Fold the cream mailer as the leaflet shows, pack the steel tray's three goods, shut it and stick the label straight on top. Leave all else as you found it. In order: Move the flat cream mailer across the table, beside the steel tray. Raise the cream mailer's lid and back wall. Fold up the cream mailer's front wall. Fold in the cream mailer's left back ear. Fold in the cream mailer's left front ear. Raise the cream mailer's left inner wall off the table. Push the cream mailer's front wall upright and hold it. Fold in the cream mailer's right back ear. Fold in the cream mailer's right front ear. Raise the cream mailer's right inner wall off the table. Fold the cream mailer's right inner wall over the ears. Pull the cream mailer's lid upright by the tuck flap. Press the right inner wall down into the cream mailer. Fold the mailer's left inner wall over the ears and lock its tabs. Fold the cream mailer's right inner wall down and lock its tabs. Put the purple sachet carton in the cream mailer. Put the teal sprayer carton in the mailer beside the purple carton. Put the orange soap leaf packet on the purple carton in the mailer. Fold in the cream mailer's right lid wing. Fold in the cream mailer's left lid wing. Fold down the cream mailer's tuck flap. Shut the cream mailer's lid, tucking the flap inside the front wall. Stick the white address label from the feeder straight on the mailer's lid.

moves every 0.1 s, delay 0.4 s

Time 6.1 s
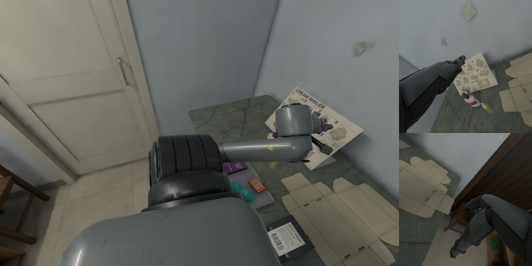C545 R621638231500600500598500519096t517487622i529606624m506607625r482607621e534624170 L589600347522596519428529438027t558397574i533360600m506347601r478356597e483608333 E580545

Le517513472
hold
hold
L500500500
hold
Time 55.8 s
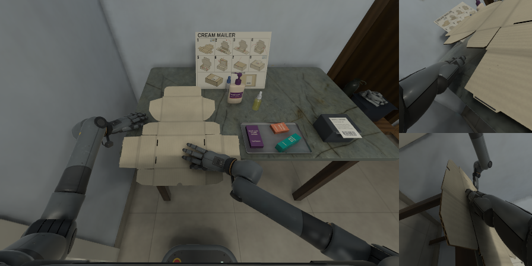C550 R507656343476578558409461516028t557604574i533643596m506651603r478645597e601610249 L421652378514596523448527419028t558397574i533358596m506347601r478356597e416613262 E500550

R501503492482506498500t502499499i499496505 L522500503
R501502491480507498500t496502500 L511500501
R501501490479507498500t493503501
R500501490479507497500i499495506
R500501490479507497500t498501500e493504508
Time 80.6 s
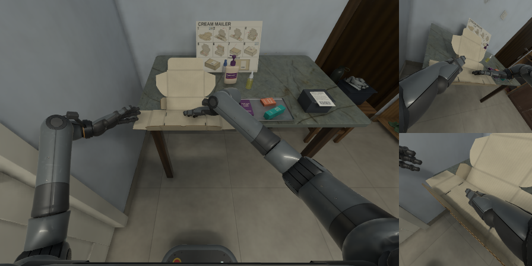C549 R494637375461582458456523587029t558603574i533643597m506653601r478644597e570597296 L438615351592539490494489401028t557397574i533358596m506347602r478359601e416617248 E500550

L506532504499504499500
L503531510499504500500
Rr502481516 L494519517500504501500
L488507524500505501500
L489502527499505500500
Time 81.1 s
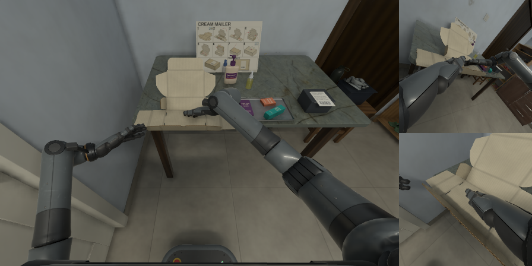C549 R494637375461582458456523587029t558603574i533643597m506653601r478644597e570597296 L444627337593533483482499402028t557397574i533358596m506347602r478359601e423621237 E500550

L494502528499504500500
L497501528500505501500
L499501528500506501500
L503501527500508500500m500498498
L506502525500510500500
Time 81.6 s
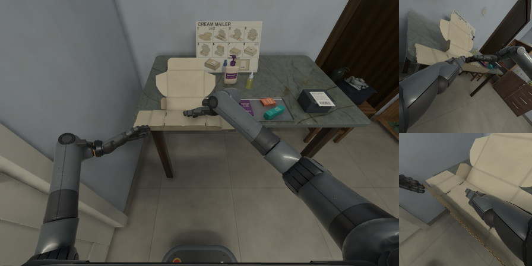C550 R494637375461582458456523587029t558603574i533643597m506653601r478644597e570598296 L441634345591532475474499403028t557397574i533358596m506348602r478359601e419619250 E500550

L509502521500511501500
L511501516500513501500
L512501510500515501500m500499499
L512501505500516501500
L512502500500515500500
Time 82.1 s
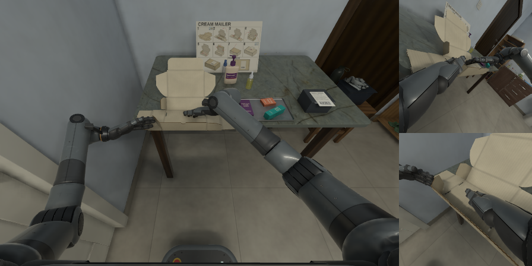C549 R494637375461582458456523587029t558603574i533643597m506653601r478644597e570598296 L441634359587532462461499408028t557397574i533358596m506347602r478359601e417610271 E500550

L512501496499513500500m500501501
L512501490499509501500
Rr502482516 L513502486500505501500m500501501
L508502489m500501501r500498497
L501501498r500498497
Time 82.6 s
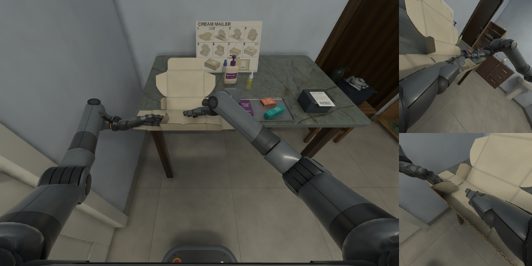C550 R494637375461582458456523587029t558603574i533643597m506653601r478644597e570598296 L447634361574533441437499422029t557397574i533358596m506345600r478359601e420596291 E500550

L495502511499499499500r500498497
L489502518499496500500r500498496
L485502514499491500500
Rr502482515 L484502506500486500500r500500498
L486503496500483500500r500500499
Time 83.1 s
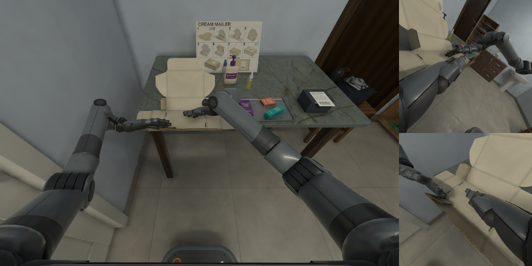C549 R494637375461582458456523587029t558603574i533643597m506653601r478644597e570598296 L451633356568533435431499428028t557397574i533358596m506347601r478357599e421600288 E500550

L489501490500482500500r500501500
L494501492499487500500r500497496
L498501498
hold
hold
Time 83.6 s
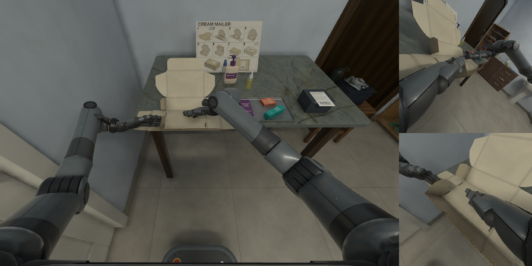C549 R494637375461582458456523587029t558603574i533643597m506653601r478644597e570598296 L444634360579533449446499416028t557397574i533358596m506347601r479359601e418603282 E500550

hold
hold
Rr502483515 L497507493509496507500
L494512484517491515500
L493514479520489518500
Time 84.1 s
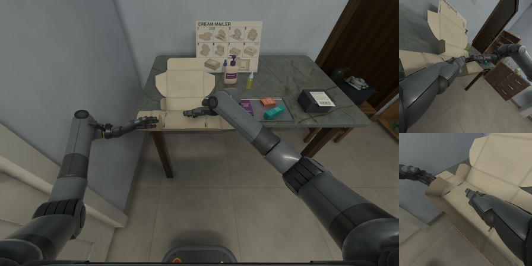C549 R494637375461582458456523587029t558603574i533643597m506653601r478644597e570598296 L443634358585533458457498410028t557397574i533358596m506347601r479359601e417609273 E500550

L492514481520489518500
L491515484520490518500
L491516486520490518500
L490517487520490518500
L488517488520490518500
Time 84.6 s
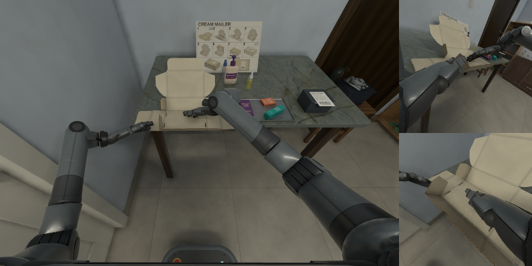C549 R494637375461582458456523587029t558603574i533643597m506653601r478644597e570598296 L439640351577562485469515406028t557397574i533358596m506347601r479359601e418618251 E500550

L486518490520490518500
L486522492519490518500e517500464
L488529497516490518500e510497470
L491535503512490519500e504497480
Rr502483516 L492542508510490519500e504499490
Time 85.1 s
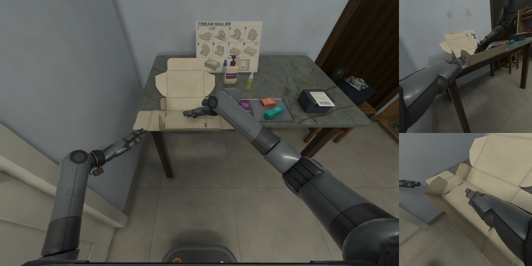C549 R494637375461582458456523587029t558603574i533643597m506653601r478644597e570598296 L433647345552582522477539411028t557397574i533358596m506347601r479359601e424621231 E500550

L493544511509491518500e503501500
L495534517506494513500e499502510
Rr502484515 L497519524503497507500e499504520
L498508528
L499501529
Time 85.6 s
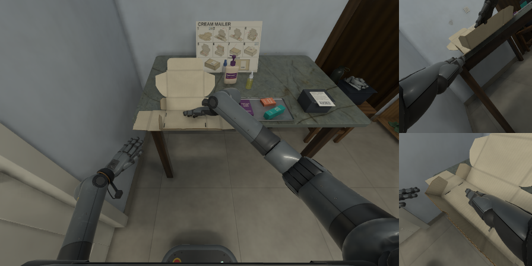C549 R494637375461582458456523587029t558603574i533643597m506653601r478644597e570598296 L425667346511584553476554419028t557397574i533358596m506347601r478359601e430621218 E500550

Rr502484514 L499493524
L499487516499499501500e503502511
L498482509500500505500e501501503
Rr502483515 L495479506501501511500e503501500
L490478509502502518500e505501502
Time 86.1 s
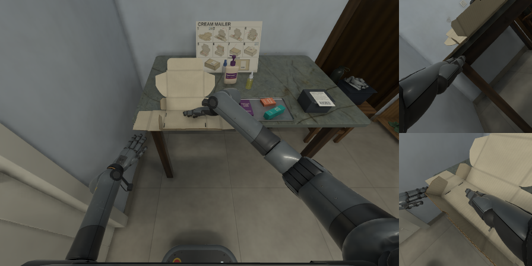C549 R494637375461582458456524587029t558603574i533643597m506653601r478644597e570598296 L423671358504583555475554420028t557397574i533358596m506347601r478359601e429623228 E500550

Rr502483515 L487478514503503523500e500500507
L489479523504504521500e492499515
L494481529503506514500
L499480528500511503500
L504480524497516493500m500499499
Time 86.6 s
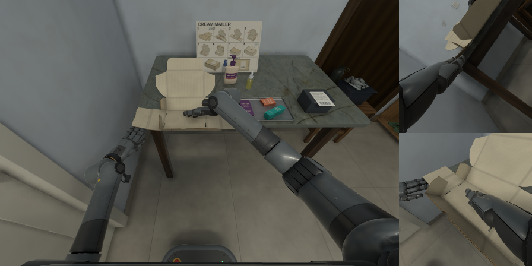C549 R494637375461582458456523587029t558603574i533643597m506653601r478644597e570598296 L420659363488581557463549421028t557397574i533358596m506348602r478359601e431623231 E500550

L507482518493519487500e440467528
L509483513489520483500i500499500e454467532
Rr502483514 L513483510487520481500
L517483509486519480500
L521482508485518481500
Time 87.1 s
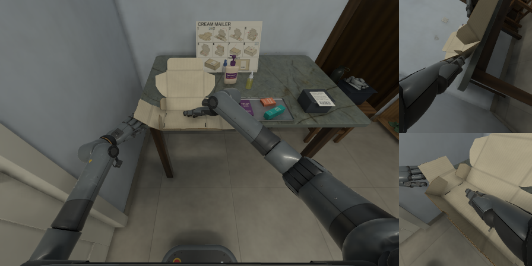C549 R494637375461582458456523587029t558603574i533643597m506653601r478644597e570598296 L419647377496581559442546433028t557397574i533358597m506347601r478359601e409614245 E500550

L525483507484517483500i500497496
Rr502483515 L528487507484516486500i500497496
L527490507486515489500i500498498
L516495505491509494500i500499499
Rr502482516 L503501502497502499500i500499499
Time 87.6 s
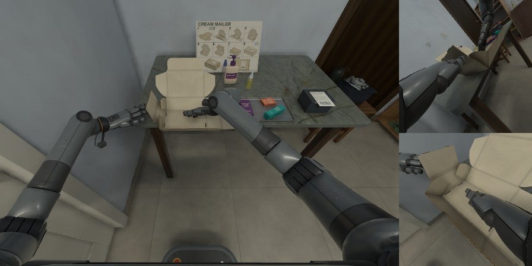C549 R494637375461582458456523587029t558603574i533643597m506653601r478644597e570598296 L429638379537586534436551442028t557397574i533358598m506347601r478359601e401604261 E500550

L484509496506494505500i500500499
L469516492513487510500
L468522486513483512500
L474524481510480512500i500499498
L481524477507478511500
